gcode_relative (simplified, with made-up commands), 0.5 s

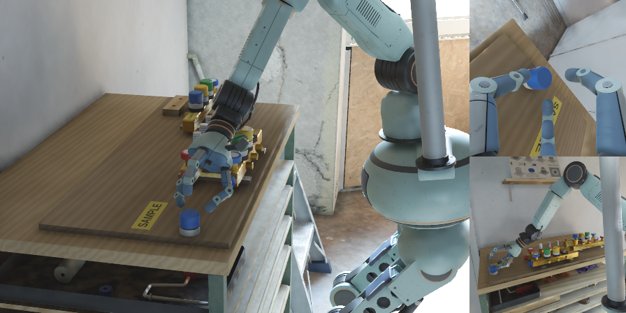R 370 536 78, 15 81 -57, 90 13 42, 55, tips 0 -35 146, 31 18 147, -31 18 147. Base. Camera 3 1830 700, 20 -91 -37, -98 -21 0

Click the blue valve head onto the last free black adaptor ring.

G91 G1 X1.5 Y12.0 Z-19.5 A0.3 B0.0 C0.1 S54.8
